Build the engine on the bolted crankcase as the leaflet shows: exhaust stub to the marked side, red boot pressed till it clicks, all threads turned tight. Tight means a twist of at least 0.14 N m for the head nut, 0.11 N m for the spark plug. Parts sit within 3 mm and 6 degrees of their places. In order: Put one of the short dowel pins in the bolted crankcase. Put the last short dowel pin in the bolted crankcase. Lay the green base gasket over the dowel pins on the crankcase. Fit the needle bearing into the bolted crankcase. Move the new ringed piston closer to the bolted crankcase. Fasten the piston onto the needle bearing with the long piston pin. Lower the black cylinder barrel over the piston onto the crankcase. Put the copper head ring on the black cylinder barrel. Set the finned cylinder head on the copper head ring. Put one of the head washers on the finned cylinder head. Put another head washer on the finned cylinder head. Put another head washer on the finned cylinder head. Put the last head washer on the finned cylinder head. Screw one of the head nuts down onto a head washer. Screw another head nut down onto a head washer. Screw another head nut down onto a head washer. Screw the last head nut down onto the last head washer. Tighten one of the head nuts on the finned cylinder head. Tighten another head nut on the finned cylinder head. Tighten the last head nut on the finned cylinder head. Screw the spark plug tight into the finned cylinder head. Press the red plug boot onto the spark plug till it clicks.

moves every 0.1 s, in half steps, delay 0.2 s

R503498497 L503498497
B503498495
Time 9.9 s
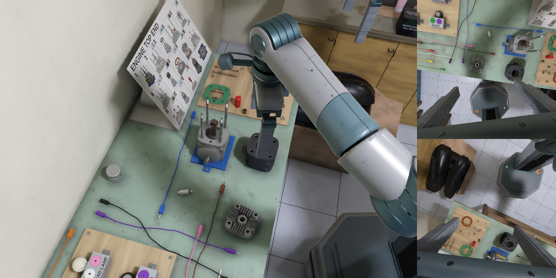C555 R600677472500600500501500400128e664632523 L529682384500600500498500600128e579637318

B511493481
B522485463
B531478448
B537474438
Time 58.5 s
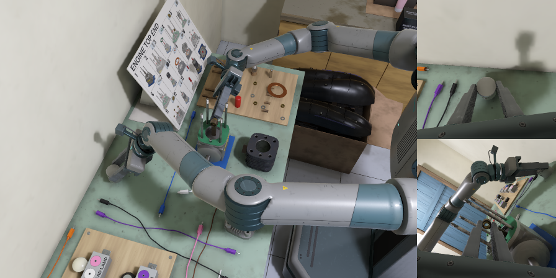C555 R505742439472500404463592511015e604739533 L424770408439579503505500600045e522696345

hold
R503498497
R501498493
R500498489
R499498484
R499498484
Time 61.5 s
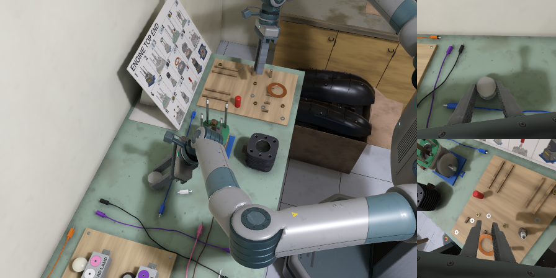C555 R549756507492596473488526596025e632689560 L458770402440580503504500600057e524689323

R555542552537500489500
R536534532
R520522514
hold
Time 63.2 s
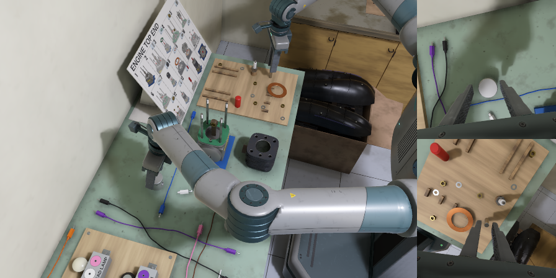C555 R560765519500600500489500599025e635689560 L458767402487599501535504594062e523686338

hold
L503496497500506492500
hold
L501498496500500500500
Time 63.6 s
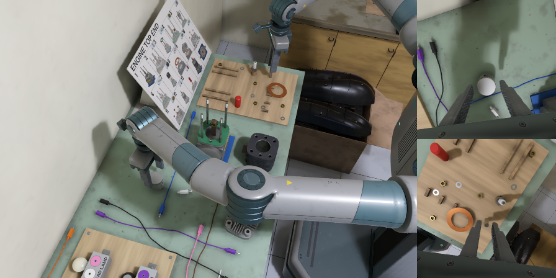C555 R561765519500600500489500599025e635689560 L458767402500600500543500590062e523688346

hold
hold
hold
R501508499500500500496 L503510497500500500492
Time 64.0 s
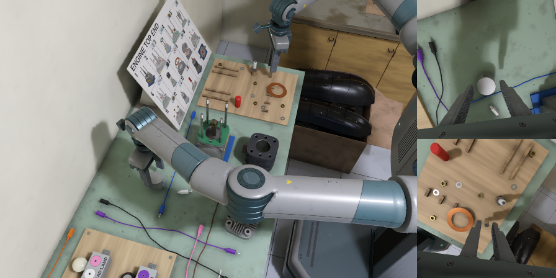C555 R561765519500600500489500599025e635689560 L458767402500600500543500590062e522688346

R501516499 L503522497
R501524499 L504532496
R501522499 L503530497501502501500
R501514499 L503520497
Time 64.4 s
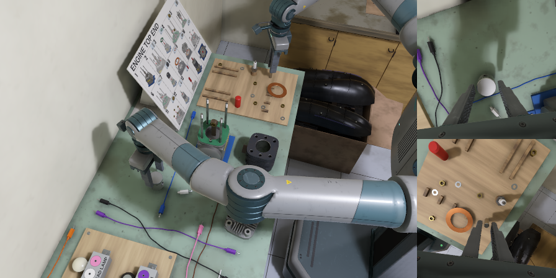C555 R561767519500600500489500599021e635690560 L458769402500600500543500590054e522690347

hold
hold
hold
R501500499500500500480 L503498497500500500460
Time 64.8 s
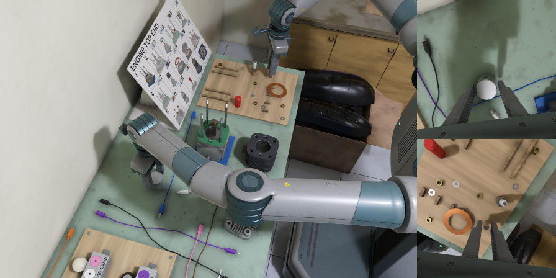C555 R561769519500600500489500599021e634691560 L458772402500600500544500590054e522691346

L503498497500500500460
L503498497500500500460
L503498497500500500490
L503498497500500500490
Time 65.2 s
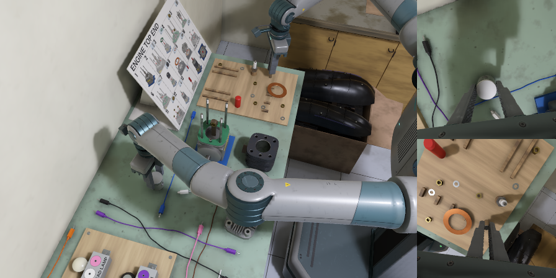C555 R561769519500600500489500599010e634691560 L458772402500600500544500590045e522691346

L503498497500500500490
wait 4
L503482500
L507462501500498500500
L517430511500488500500
L530402518500476500500
L545378528500456500500
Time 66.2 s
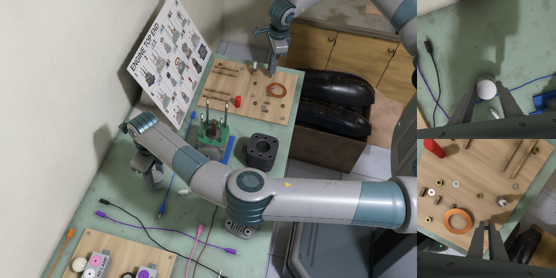C555 R561769519501600500489500599010e634691560 L459768402500600500542500591045e522689345

L555360535500442500500
L561354541501428499500
L567354544501422499500
L570356546501418499500
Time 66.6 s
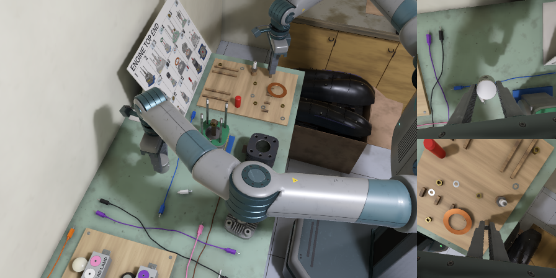C555 R561769519500600500489500599010e634691560 L467747408499600500515500599045e524676343

L571358548500418497500
L574360551500418497500e527414535
Re496496499 L579364553500418497500
L585370556500418500500
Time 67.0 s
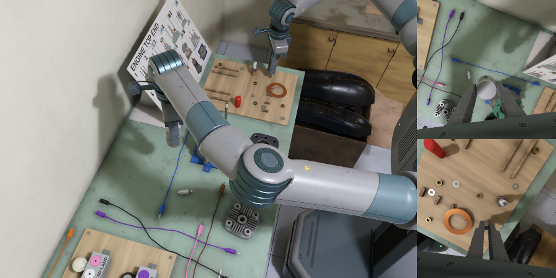C555 R561769519500600500489500599010e634691560 L478723416500600500468500595045e527662345

L588382559500420500500
L587410558500428500500
L579444553501438499500
L570490546501446499500
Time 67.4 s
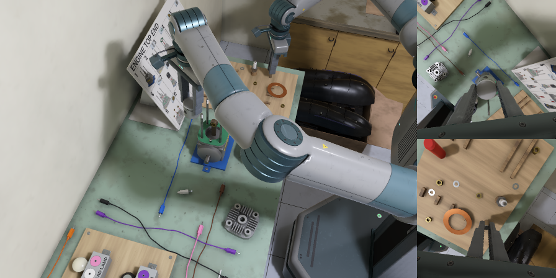C555 R561769519500600500489500599010e634690560 L492704426499600500430500571045e532648351

L558532538501450499500
L545580528501448499500
L533614521500448500500e487536504
L521626513500458500500e482548504
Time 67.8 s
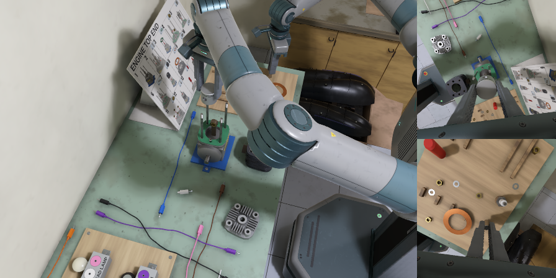C555 R561769519500600500489500599010e634690560 L502706433500600500412500547045e534645354

L511618506500472500500e482548504
L506590500501486499500e483542500
L503562497
L503534497
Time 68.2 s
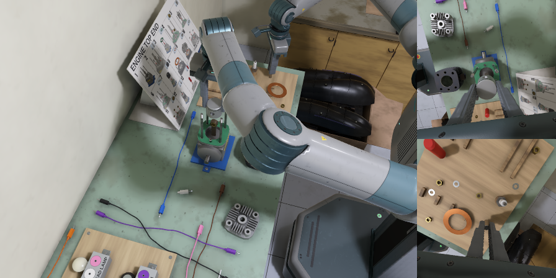C555 R561769519500600500489500599010e634690560 L504726435500600500404500529045e531652354

L503514497
hold
hold
hold
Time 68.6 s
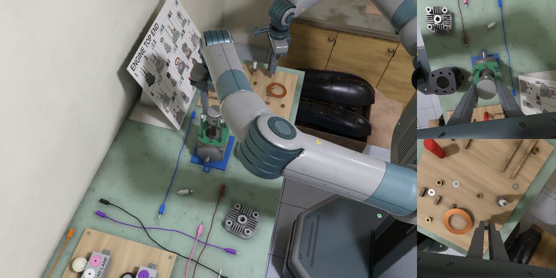C555 R561769519500600500489500599010e634690560 L505731435500600500404500528045e530654354

L500502497
L499504496
L499510496
L500516497
L500528497
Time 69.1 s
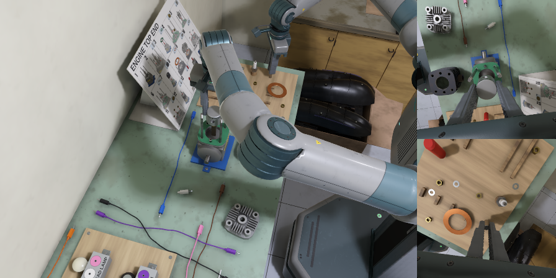C555 R561769519500600500489500599010e634690560 L504732435500600500404500528045e530655354

L501538499
L500540497
L501536499
L503522497
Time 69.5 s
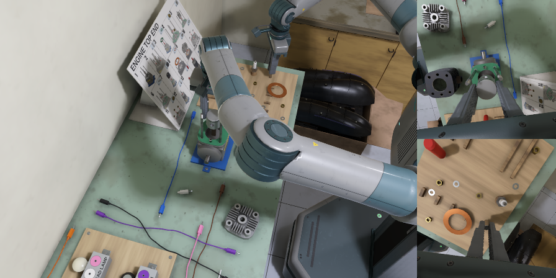C555 R561769519500600500489500599010e634690560 L504737435500600500404500528045e529658354

L503510497
hold
hold
R500480497
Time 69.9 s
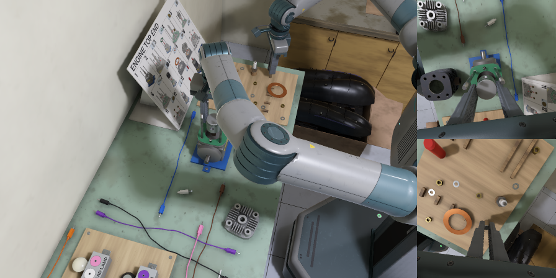C555 R561769519500600500489500599010e634690560 L504740435500600500404500528045e528660354

R494460497499502501500
R479436496492510503500
R462426493479522504500
R438422483463540506500
R419424471449554506500e487494496
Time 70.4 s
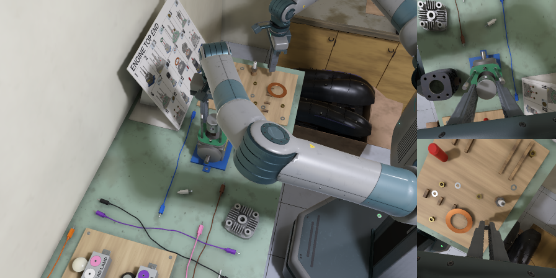C555 R559763519499600497492503600010e634688560 L504740435500600500404500528045e528660354

R406432452438564503500e476504493
R405442437432570498500e472514492
R408452423426570492500e467526490
R412460413422568485500e465536490
